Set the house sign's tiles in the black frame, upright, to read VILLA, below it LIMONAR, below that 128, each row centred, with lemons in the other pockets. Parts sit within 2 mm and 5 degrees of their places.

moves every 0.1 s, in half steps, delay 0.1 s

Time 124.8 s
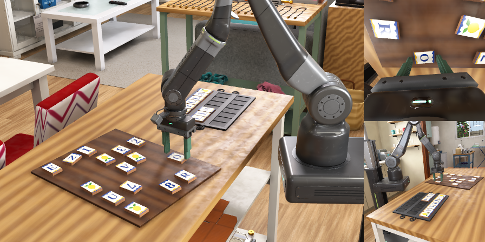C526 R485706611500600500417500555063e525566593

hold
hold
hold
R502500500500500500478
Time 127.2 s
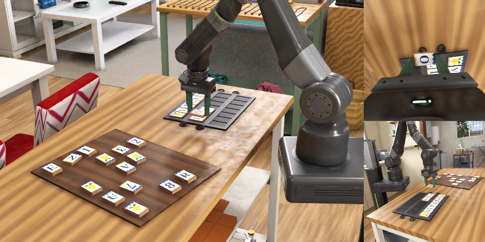C526 R504698671500600500413500549054e539564626

R533498598500498500500
R531500595500496500500
R530506589500496498500
R527512579498498498500
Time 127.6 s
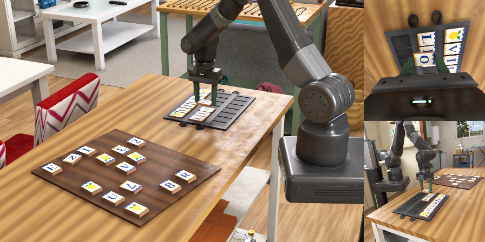C526 R511698693500600499411500547054e541569639

R524518567498498500500
R519522552498496500500
R515524536
R508520521498498500500
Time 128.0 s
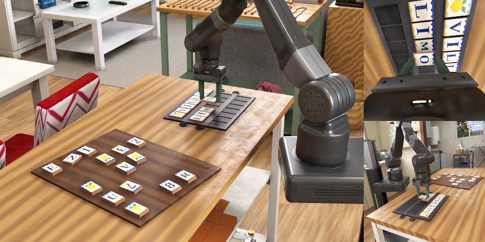C526 R516702707501600497410502545054e542575650

R505512511
R504506502498500500500
R502502498
hold
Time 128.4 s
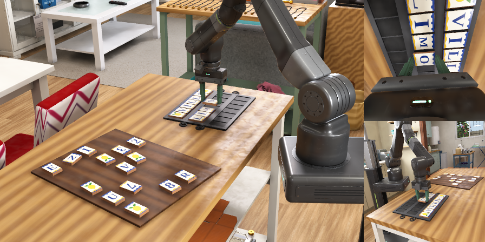C526 R517705709501600495410503544054e541579654

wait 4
R500496496
hold
hold
hold
R502512500
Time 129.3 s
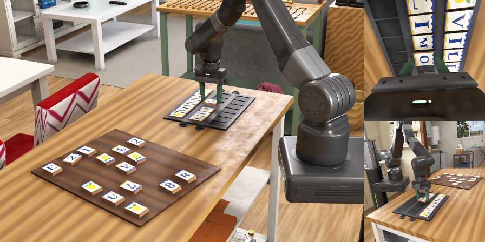C526 R517705709501600495410503544054e541579653

R504524500
R502518502
R500508502502500500500
R500504500506498501500
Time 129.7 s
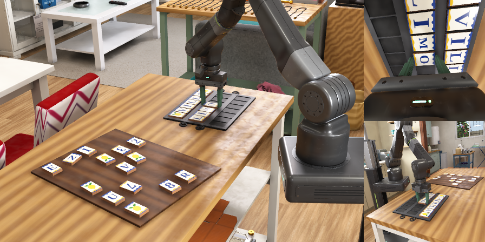C526 R517709709501600495410503544054e540581655

R502502496508498503500
R502500496506500503500
hold
hold
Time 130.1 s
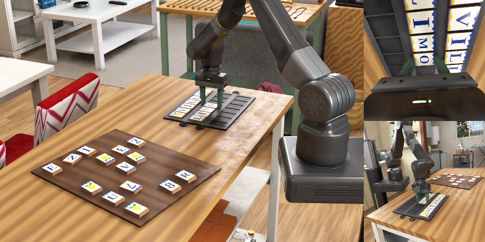C526 R517710709500600500410500544054e540580654

R500500498500500500510
R500500498500500500508
hold
hold
R500498500
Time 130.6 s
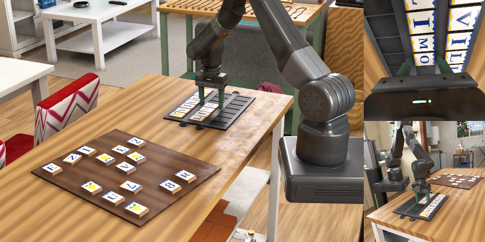C526 R517710709500600500410500544064e540580654

R502484498
R500468496500498500500
R489460489500488500500
R474458477500478500500
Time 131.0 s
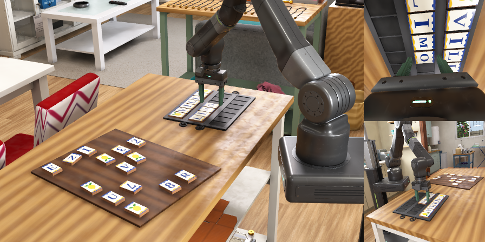C526 R516705709500600500409500542064e541578653

R457464462500474500500
R445472450500472500500
R431482441500472500500
R424486434500472500500
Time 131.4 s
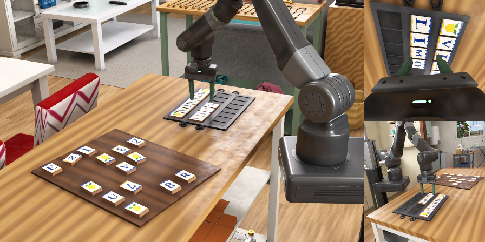C526 R506699700500600500403500523062e539574645

R420492430500472500500
R420498430500472502500
R422500432500472502500
R422498432500474500500
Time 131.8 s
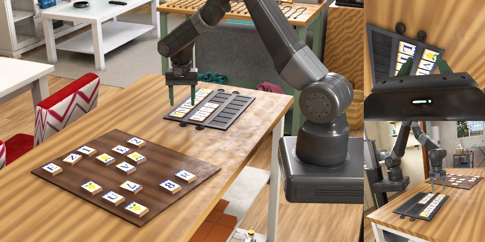C526 R488698686500600500400500501062e531574636

R422498430500474500500
R422498430500472502500
R422498432500472502500
R422498432500472500500
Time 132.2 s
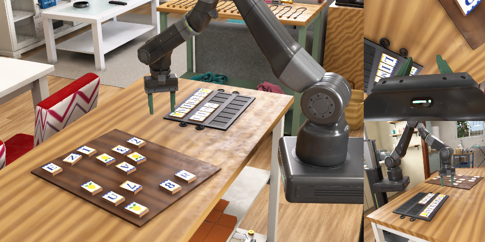C526 R470698671500600500402500481062e523576627

R420498432500472500500
R422498430500472500500
R422498432500472502500
R422498432498472502500
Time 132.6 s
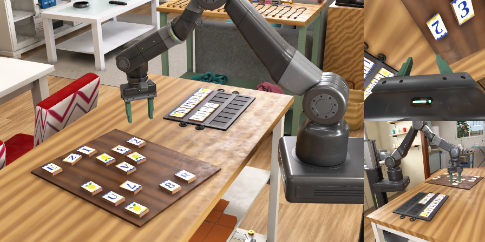C526 R452697656501600501408501460062e515580618

R422498432498474500500
R420500432500474500500
R420500432500472502500
R422498432500472502500
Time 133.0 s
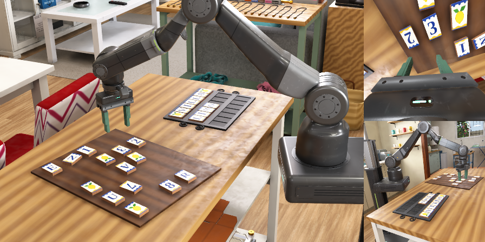C526 R434698641501600500419501442062e506587610

R422498432500472502500
R422500432500472502500
R426502435500474500500
R432506439500474500500
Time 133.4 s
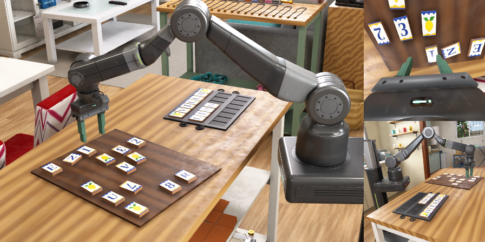C526 R417698626500600500433500426062e498598602

R441512448500472502500
R452518459500472502500
R465520470500476500500
R476518480500480500500
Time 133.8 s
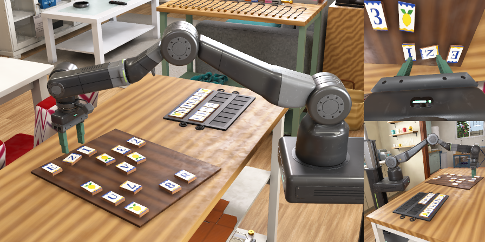C526 R404701616500600500450500413062e491611596

R487512487498484502500
R497508494498490502500
hold
hold
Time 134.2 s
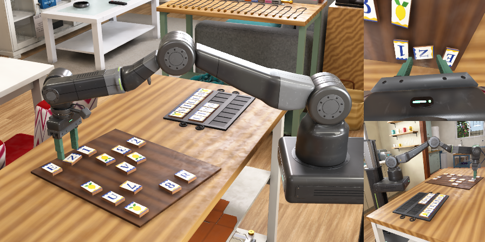C526 R401704613500600500459500409062e488618595

hold
hold
hold
R502498502
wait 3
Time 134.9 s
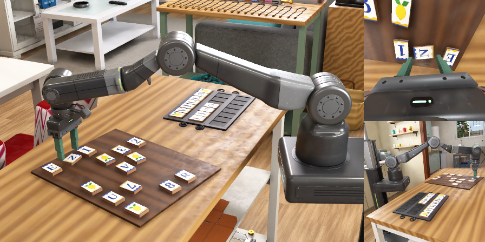C526 R401704614500600500459500409062e488618595

R502510500
R502522498
R502522498
R502514498
hold
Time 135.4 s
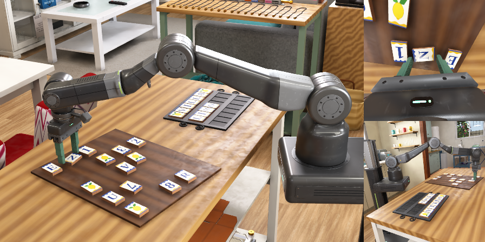C526 R401708613500600500459500409062e488620595

hold
hold
R502498500500500500479
hold
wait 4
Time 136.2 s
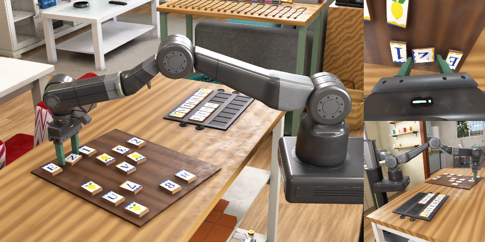C526 R401709613500600500459500409062e488620595

hold
hold
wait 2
R502490500
R502478500
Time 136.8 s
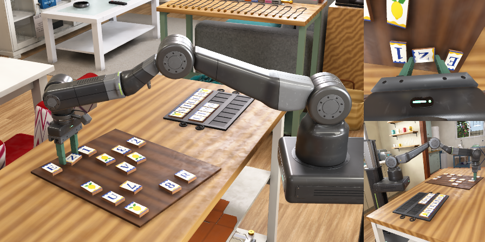C526 R401709613500600500459500409054e488620595

R509466507500494500500
R523462516500482500500
R537464532500476500500
R554470545500474500500
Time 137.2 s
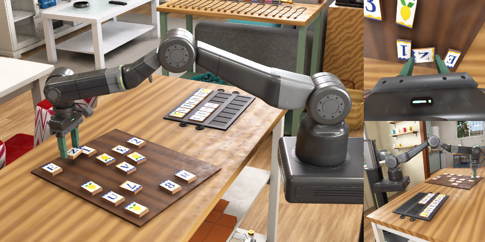C526 R403703615500600500465500406054e490614596

R569478557500474500500
R578484566500474500500
R582490570502472500500
R585496573502472498500
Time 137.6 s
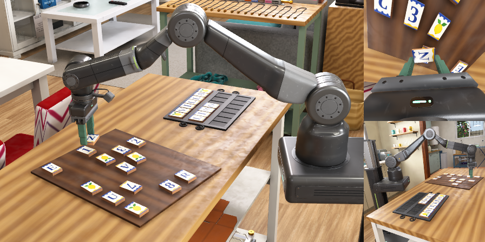C526 R417698627499600499484499401054e497599602

R586498571500474498500
R584498570500474500500
R583498572500474500500
R583498572500474498500
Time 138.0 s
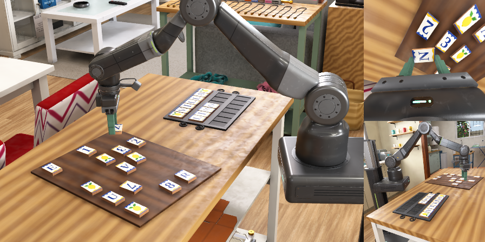C526 R436698643499600500505500400054e506588611

R584498570500474498500
R584498570502474500500
R584498570502474500500
R584498570500474500500
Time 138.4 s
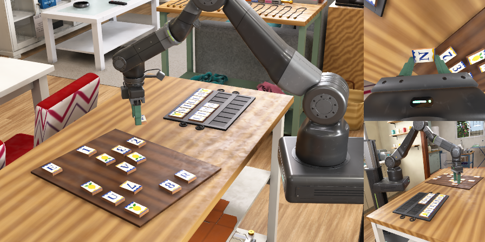C526 R454698659500600500525500403054e515581619

R584498570500474500500
R584498570500474500500
R586498571500472498500
R584498570502472498500
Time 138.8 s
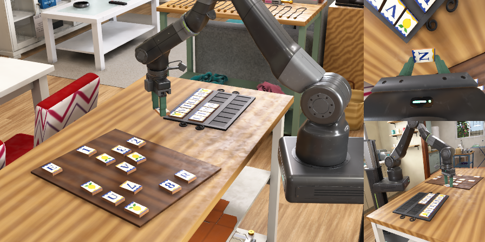C526 R472698675499600499544499410054e523577629

R584498570502474500500
R584498568500474500500
R584498568500474500500
R584498570502474500500
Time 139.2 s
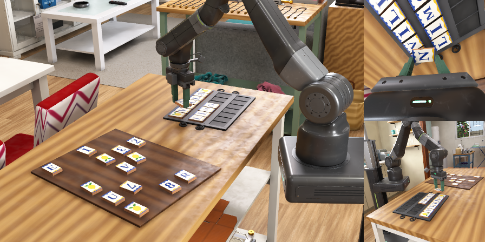C526 R491698691500600499561500421054e532575638

R582500568500474500500
R576504564498472498500
R569510557498472498500
R560518546498474500500
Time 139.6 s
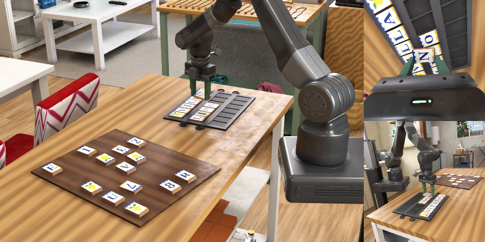C526 R508698706500600498576499435054e540575648

R547522535498476500500
R534524525498478500500
R521522516498482500500
R511514507498488500500
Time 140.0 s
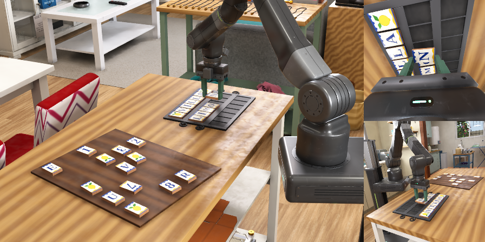C526 R519703714501600496587498451054e543579656

R506506501498494500500
hold
hold
R500498498
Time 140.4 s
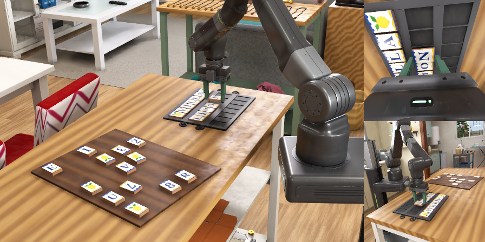C526 R520706716501600495590497456054e543581658

hold
hold
hold
R500498496
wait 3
R502510498
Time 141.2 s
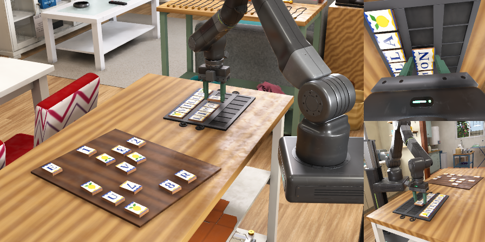C526 R520706715501600495590497456054e543581657

R500520496
R500516500502500500500
R500506502504500500500
R502504500506500501500
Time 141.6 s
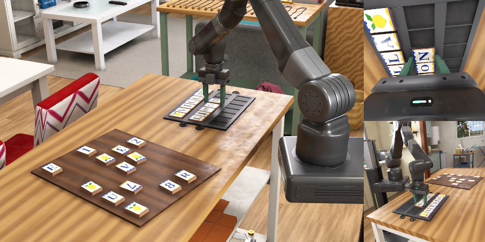C526 R520709716501600496590497456054e542583659

R502504496508500501500
hold
hold
R502500498500500500500
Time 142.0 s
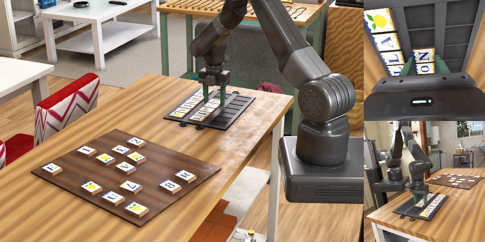C526 R520710715500600500590500456054e542582658

hold
R502500498500500500510
R502500498500500500509
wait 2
R500498500
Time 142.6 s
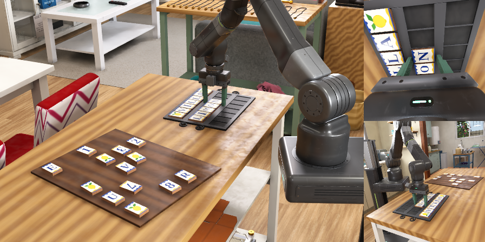C526 R520710715500600500590500456063e542582658

R500484500
R500470496
R494458483500502500500
R483458468500504500500
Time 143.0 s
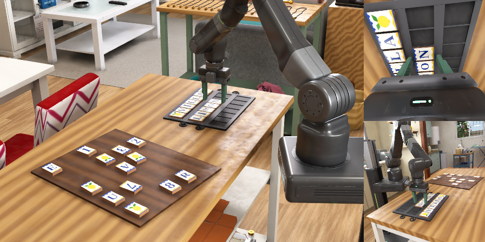C526 R520706715500600500590500456063e543580656

R471464451500506500500
R462472434500506500500
R454480419500506500500
R448486413500506500500
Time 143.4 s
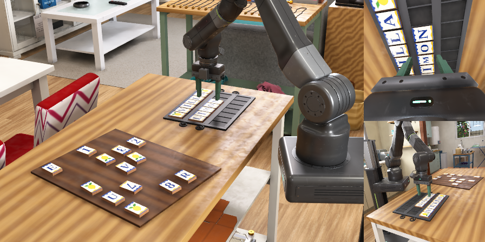C526 R512698703500600500588500452063e542574648

R447494408500506500500
R447498408500506500500
R447498408500504502500
R447498408498504502500
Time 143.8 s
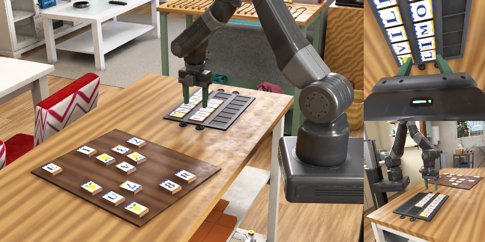C526 R500698684501600500585500448063e537570636

R446498410498506500500
R447500408500506500500
R447498408500506502500
R447498408500506502500
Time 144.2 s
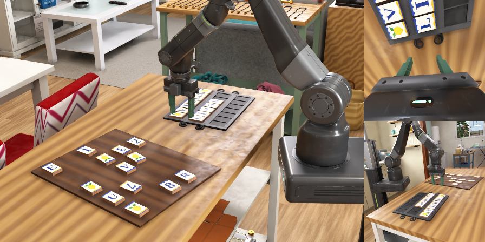C526 R488698664500600500583500445063e532568624

R447498408498506500500
R447498408498506500500
R446498410
R446498410500504502500
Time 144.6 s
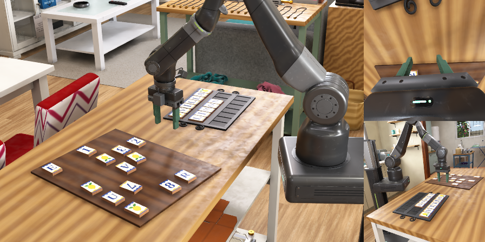C526 R476698644500600500581500441063e526568613

R446498410500506502500
R449498409500506500500
R447498408500506500500
R448500411498506500500
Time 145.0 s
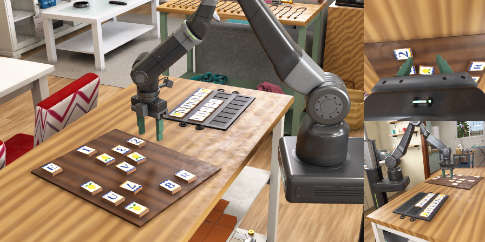C526 R463697624500600500578500437063e522570602

R450504417498506500500
R453506421500506502500
R460512432500504502500
R467518445498504500500
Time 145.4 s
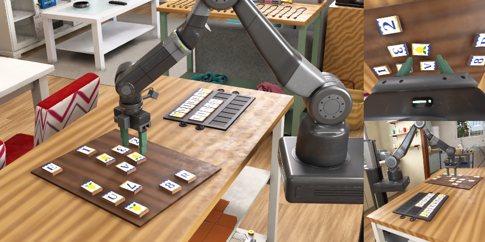C526 R452699606500600500575500434063e516574591

R476520459498506500500
R485518472
R492512483500502502500
R497508492
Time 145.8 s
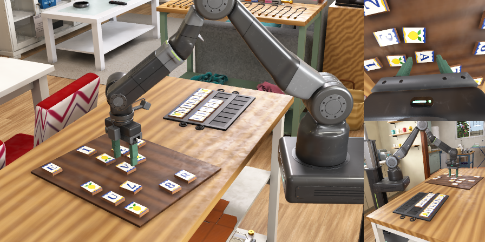C526 R447703598500600500573500432063e512579586

R500504498500502500500
hold
hold
hold
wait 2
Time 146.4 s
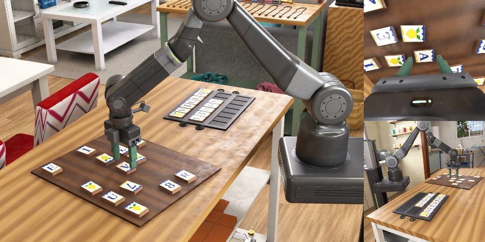C526 R447704597500600500572500431063e511580586

R502498502
hold
R502498502
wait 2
R504510500
R504522500
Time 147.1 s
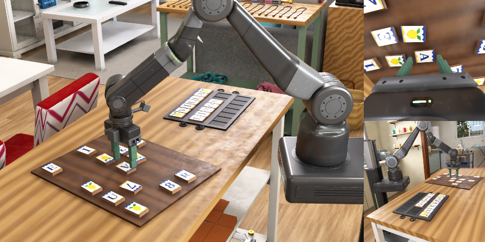C526 R447704597500600500572500431063e511580586

R502522500
R500514500
hold
R502500500
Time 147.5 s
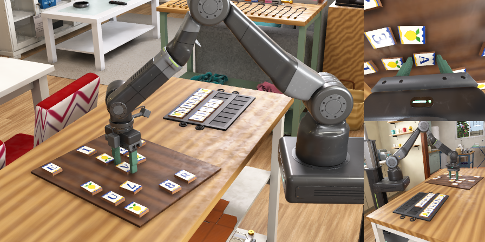C526 R447708597500600500572500431063e509582586

hold
hold
R502498500500500500478
hold
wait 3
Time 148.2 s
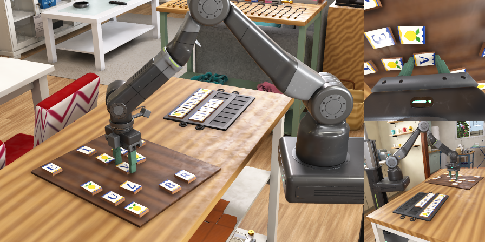C526 R447708597500600500572500431055e509582586

hold
R502492500
R502478500
R506466505500508502500
R511462515500524502500
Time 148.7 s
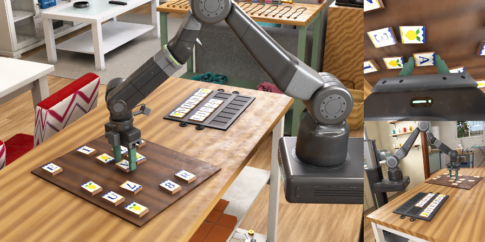C526 R447705597500600500572500430054e510581586

R519466530500534500500
R526472543500536498500
R533478551500536500500
R538486560500536500500
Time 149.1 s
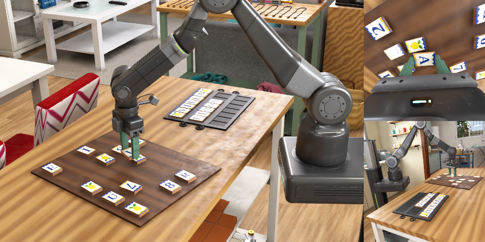C526 R451699605500600500552500415054e515575589

R540492564500536500500
R540496566500538500500
R542498566500538500500
R542498566500536500500
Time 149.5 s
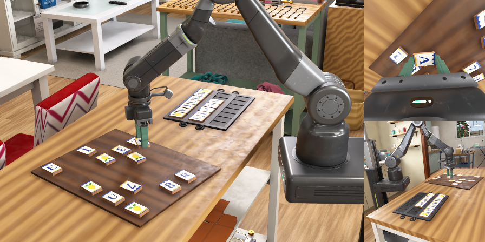C526 R460698619500600499526500403054e519571597

R540498564502536500500
R540498564502536498500
R542498564500536498500
R542498566500536500500
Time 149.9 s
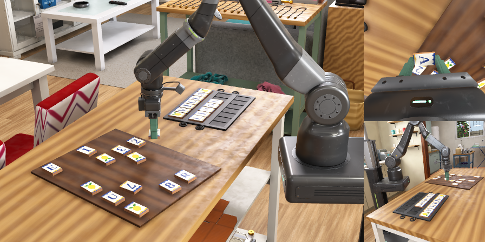C526 R469697633500600500498500400054e523569604

R540498566500536500500
R540500564502538500500
R542500564502538500500
R542498564500536500500
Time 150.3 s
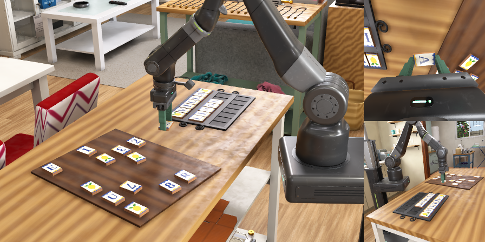C526 R477698648500600500470500405054e526568613

R540498564500536500500
R540498564500536500500
R540498564502536500500
R540498564502538500500
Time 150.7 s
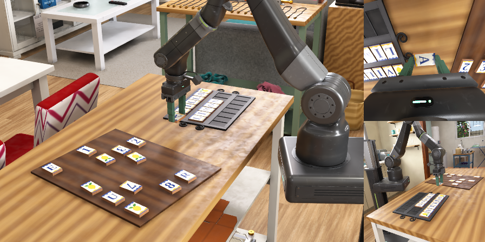C526 R486698662500600499445499417054e530568621

R540498564500538500500
R542498564500536500500
R542498564500536498500
R540498562502536498500
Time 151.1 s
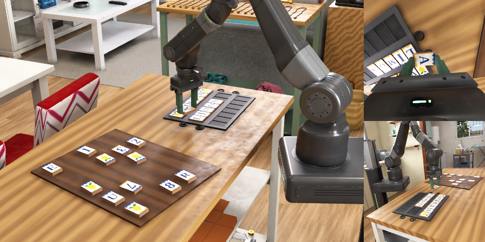C526 R495698677500600500423500436054e534569630

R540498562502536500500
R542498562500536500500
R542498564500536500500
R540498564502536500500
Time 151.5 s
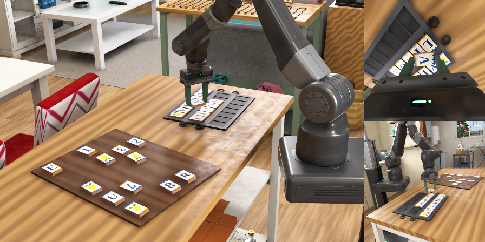C526 R504698692500600500409500459054e538570638

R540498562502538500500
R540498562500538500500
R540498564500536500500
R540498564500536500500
